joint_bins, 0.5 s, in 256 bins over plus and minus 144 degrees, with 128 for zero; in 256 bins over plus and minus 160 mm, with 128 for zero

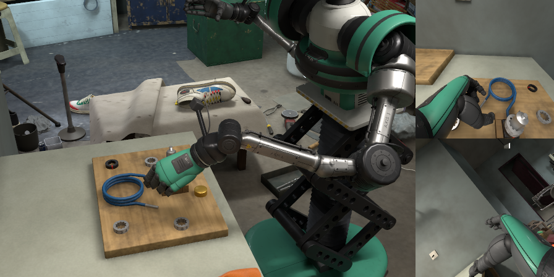R joints -25 -2 78 138 122 -56 13, 266 -433 1094, 77 63 0, 59 -72 36, 96, tips 15 -12 123, 21 106 124, 4 106 125, -13 107 122, -28 104 102. L joints 45 38 -29 93 52 -59 49, 633 157 897, 9 -60 -80, -98 -17 2, 28, tips 15 -17 125, 15 -77 125, 6 -43 74, -10 -41 65, -22 -40 57. Torso joints 223. Base. Camera 920 1068 1583, -35 -78 -52, -91 41 0

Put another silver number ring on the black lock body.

128 128 128 128 128 128 128 255 128 128 128 128 128 128 128 128 128 128 128 128 128 128 128 128 123 128 125 108 127 147 75 128 128 128 128 128 128 128 128 128 128 128 129 129 128 129 128 128 128 128
